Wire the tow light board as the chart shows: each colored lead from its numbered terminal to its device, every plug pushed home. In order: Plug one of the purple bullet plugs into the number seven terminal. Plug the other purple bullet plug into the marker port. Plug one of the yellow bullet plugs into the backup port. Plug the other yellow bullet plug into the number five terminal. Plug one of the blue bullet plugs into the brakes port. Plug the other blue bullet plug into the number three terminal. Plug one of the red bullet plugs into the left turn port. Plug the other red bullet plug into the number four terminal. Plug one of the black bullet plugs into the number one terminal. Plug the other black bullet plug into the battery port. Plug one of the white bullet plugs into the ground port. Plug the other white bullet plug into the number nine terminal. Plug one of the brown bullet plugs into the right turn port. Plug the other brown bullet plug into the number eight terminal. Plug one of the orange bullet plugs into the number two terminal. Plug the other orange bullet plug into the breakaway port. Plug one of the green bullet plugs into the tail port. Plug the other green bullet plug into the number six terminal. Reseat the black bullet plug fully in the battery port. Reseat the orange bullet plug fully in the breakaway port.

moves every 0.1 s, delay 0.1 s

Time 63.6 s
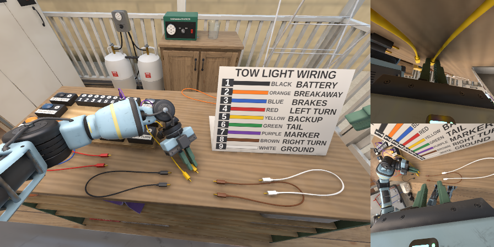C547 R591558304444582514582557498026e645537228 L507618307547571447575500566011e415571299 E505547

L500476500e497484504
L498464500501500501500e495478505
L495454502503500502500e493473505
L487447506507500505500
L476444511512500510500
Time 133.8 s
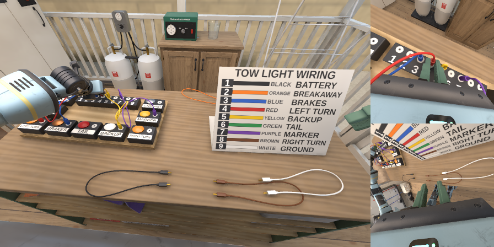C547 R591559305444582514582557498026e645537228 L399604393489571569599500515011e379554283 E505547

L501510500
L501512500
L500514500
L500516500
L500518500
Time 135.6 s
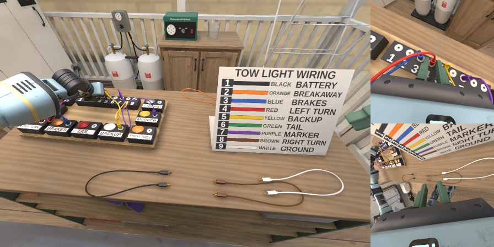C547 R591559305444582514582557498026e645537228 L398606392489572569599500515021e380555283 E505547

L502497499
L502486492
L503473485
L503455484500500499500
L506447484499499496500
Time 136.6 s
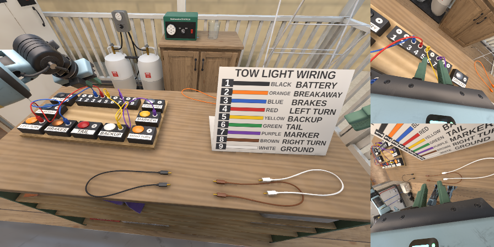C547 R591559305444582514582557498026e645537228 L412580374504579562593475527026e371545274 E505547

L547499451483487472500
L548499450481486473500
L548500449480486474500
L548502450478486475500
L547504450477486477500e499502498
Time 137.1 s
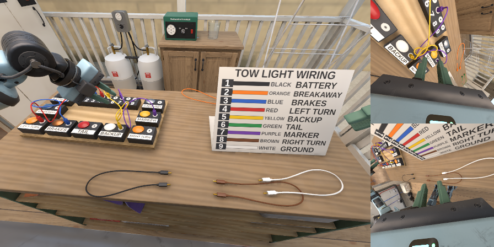C547 R591559305444582514582557498026e645537228 L438578348532585542561448559026e368545270 E505547

L547507450475486479500e500502500
L547510450474486480500
L546517451473487482500
L544522454474488484500
L540531458475490486500
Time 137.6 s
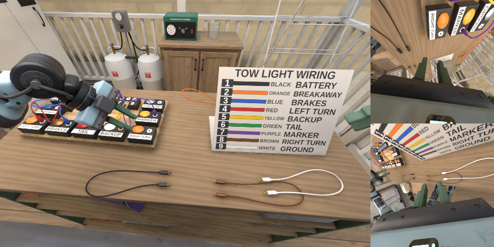C547 R591559305444582514582557498026e645537228 L463582322557581516524465591026e368548270 E505547

L535539463477492489500
L527548471482494492500e506522504
L519552479487495495500
L510546488493497497500
L504534496
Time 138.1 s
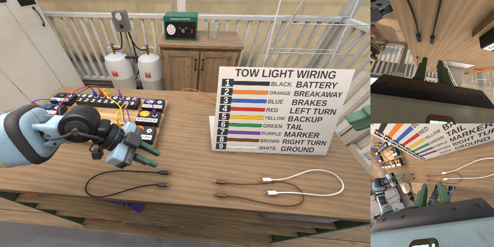C547 R591559304444582514582556498026e645537228 L480603303570572497506498600026e372559272 E505547

L501519499499500500500
L500507500
L500501500500500500500
hold
L500500500
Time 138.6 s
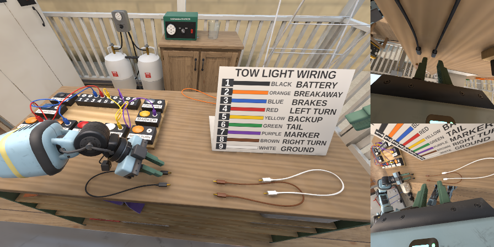C547 R591558305444582514582557498026e645537228 L481613302571571496505501600026e373564272 E505547

L502503501501498500500
L504506501501497500500
L503512501
L501516501500499500500
L500514500
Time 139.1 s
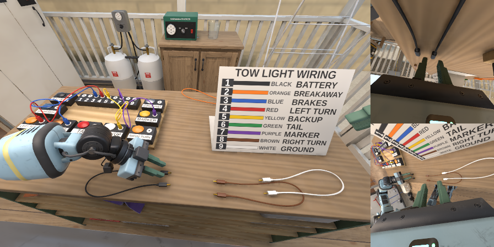C547 R591558305444582514582557498026e645537228 L482615303571571498502500600026e374565272 E505547

L500509500
hold
hold
L500504500500500500474
hold
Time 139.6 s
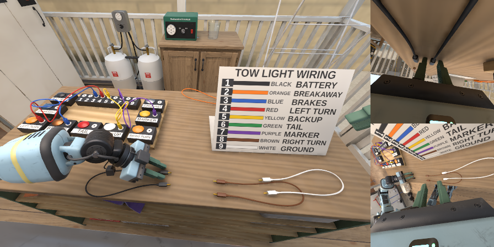C547 R591558305444582514582557498026e645537228 L482619303571570499502500600026e374567272 E505547

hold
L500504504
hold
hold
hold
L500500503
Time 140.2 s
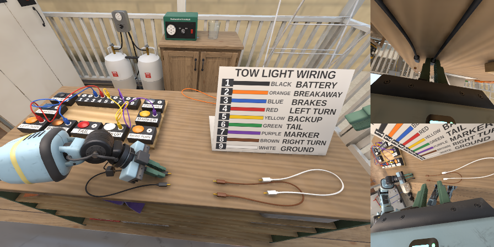C547 R591558305444582514582557498026e645537228 L482619302572570498503500600011e374567272 E505547

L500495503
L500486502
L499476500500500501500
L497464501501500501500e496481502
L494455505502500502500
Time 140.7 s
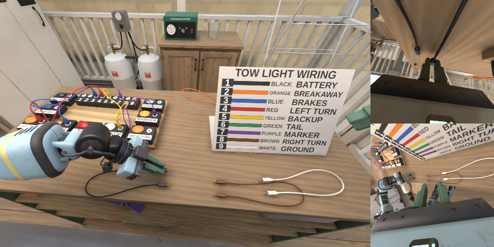C547 R591558305444582514582557498026e645537228 L482612303571571499502500600012e373565272 E505547

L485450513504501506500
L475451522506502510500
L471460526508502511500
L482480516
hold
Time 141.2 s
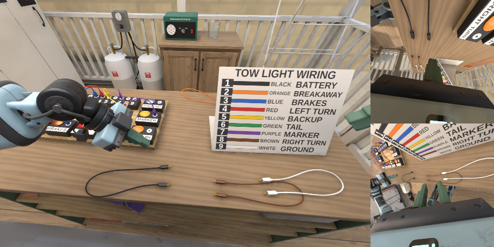C547 R591559305444582514582557498026e645537228 L471588312560580506505490599000e371552273 E505547

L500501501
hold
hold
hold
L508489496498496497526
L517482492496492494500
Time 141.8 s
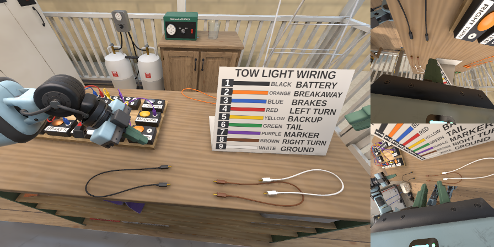C547 R591559305444582514582557498026e645537228 L471588313560580505505490599000e371551273 E505547

L523503490494490491500
L524533490494489491500
L517553493495492493500
L508557497498496496500
L503550499e502519496
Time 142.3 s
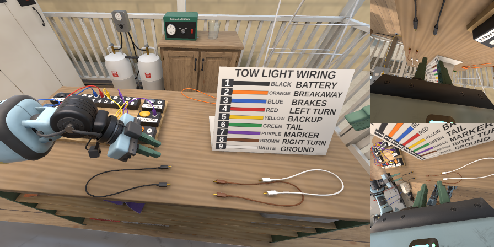C547 R591559305444582514582557498026e645537228 L481596308569572509488499599026e372558273 E505547

L501536500e502512498
L500519500500500500500e501506499
hold
hold
hold
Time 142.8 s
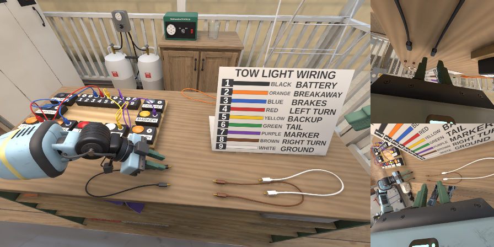C547 R591559305444582514582557498026e645537228 L482613308570571509487500599026e373564272 E505547

hold
hold
L500508500
L500515500
L501516499
L500513500
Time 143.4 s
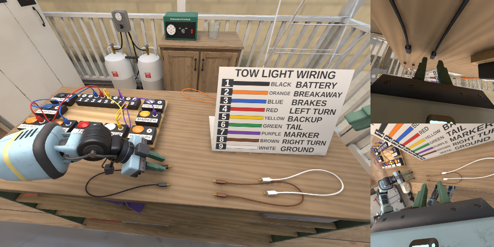C547 R591559305444582514582557498026e645537228 L482616308570571509487500599026e374565272 E505547

L500508500
L500505500
hold
hold
L500504500500499500474
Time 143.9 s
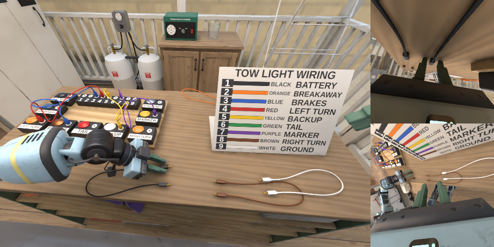C547 R591559305444582514582556498026e645537228 L482619308570571509487500599026e374567272 E505547

hold
hold
hold
hold
hold
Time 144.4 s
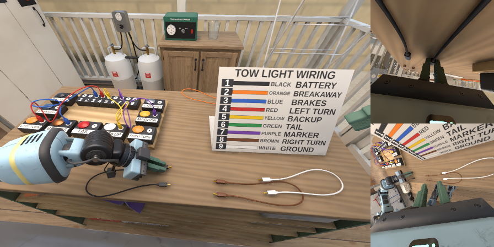C547 R591559305444582514582557498026e645537228 L482619307571570509486501599011e374567272 E505547

hold
L500500503
L500495503
L500486502
L500476499
L498464501501501501500
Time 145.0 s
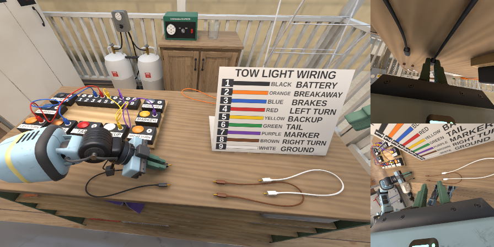C547 R591559305444582514582557498026e645537227 L482615308570571510486500599011e373566272 E505547

L494455505502501503500e496477504
L485451513504501506500e495471503
L476450520506502509500
L466456529509503513500
L459464535510504517500
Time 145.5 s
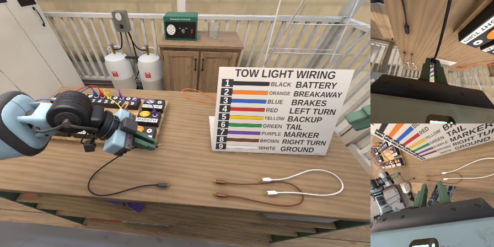C547 R591559305444582514582557498026e645537228 L474591315562577514489491599011e371554273 E505547

L454473540511504519500
L451480543512505520500
L449487544511506522500
L447491545510506523500e505486507
L447495545509506523500e506487508
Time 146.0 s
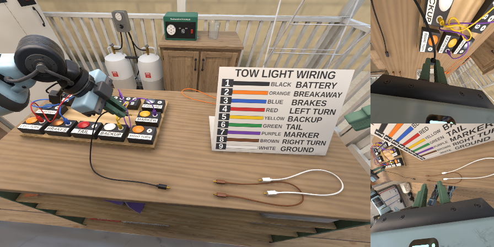C547 R591559305444582514582557498026e645537228 L448579336534591526506471595011e371545274 E505547

L447497545509506524500
L447500545508507524500
L446501546507507525500
L446503547505506525500
L446504546504506526500
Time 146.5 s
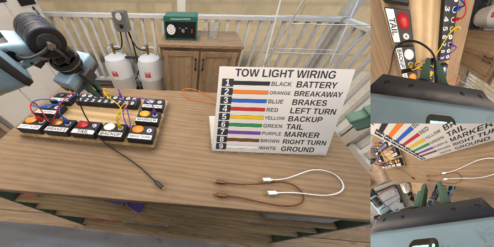C547 R591558304444582514582556498026e645537228 L419578359497593536532467589011e375540278 E505547

L447506545504506526500
L447508544503506525500e517497516
L447512544501506525500e521499518
L449516544500506525500
L454527540500505523500
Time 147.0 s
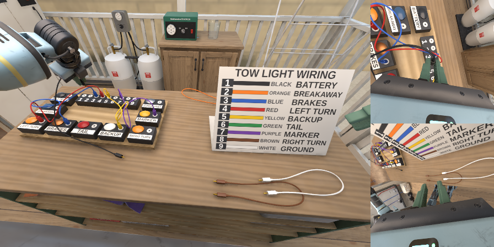C547 R591559305444582514583556498026e645537228 L390582383462583540553484583011e384539287 E505547

L460535535500504521500
L473537523499502515500
L487532512500501508500
L496519505
L499508501
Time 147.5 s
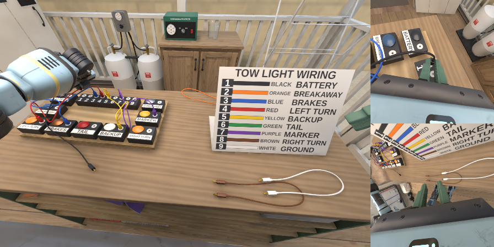C547 R591559305444582514583556498026e645537228 L375598395443571541559500581011e397547296 E505547

hold
hold
hold
hold
hold
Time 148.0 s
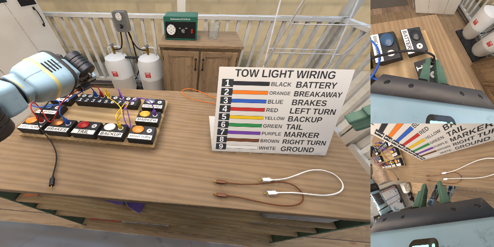C547 R591559305444582514582557498026e645537228 L375599395443571541559500581011e397548296 E505547

hold
hold
hold
hold
L499504501
